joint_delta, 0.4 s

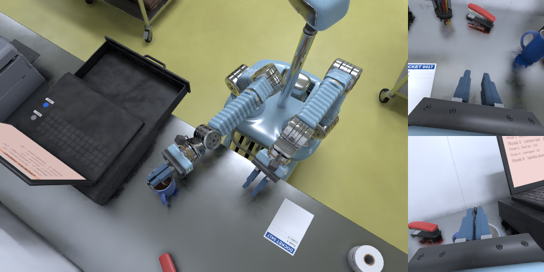R joints 107 -53 89 84 68 -3 146, 706 -152 122, 96 -26 4, -26 -97 -1, 8. L joints -100 25 -95 86 11 46 172, 553 109 89, 77 -15 -62, -19 -98 0, 25. Torso joints 246. Camera 804 149 1037, -31 -25 -92, -56 83 -4

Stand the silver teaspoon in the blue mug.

R500502503501500496497518
